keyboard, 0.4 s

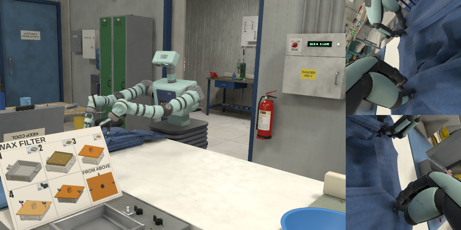R -501 502 1948, -20 98 1, -3 0 -100, 0, tips 14 36 102, 18 48 104, 4 49 105. L -377 501 1858, -1 98 -18, 99 -2 -12, 0, tips 13 -35 103, 17 -48 105, 4 -49 104. Base. Camera 1386, 1 19 98, 100 -3 0

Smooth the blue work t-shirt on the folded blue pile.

R> d1 f3 s2 L> d8 f3 s6 x1
